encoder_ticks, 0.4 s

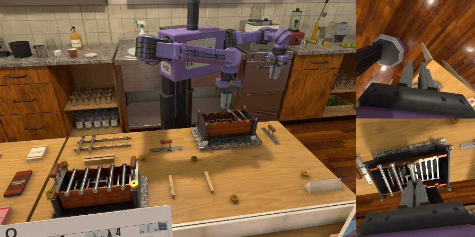R joints 109 36 73 111 73 97 65, 442 -91 178, -1 -2 -100, -38 -92 2, 9. L joints 107 88 84 131 -41 -121 -2, 370 332 212, 0 0 -100, 100 6 0, 18. Torso joints 751. Base. Camera 1112 -771 636, -73 47 -49, 54 84 0
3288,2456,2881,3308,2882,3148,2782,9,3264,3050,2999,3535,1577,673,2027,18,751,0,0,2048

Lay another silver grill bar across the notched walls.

3261,2425,2880,3278,2875,3122,2799,0,3264,3052,2998,3535,1576,674,2024,18,751,0,0,2048
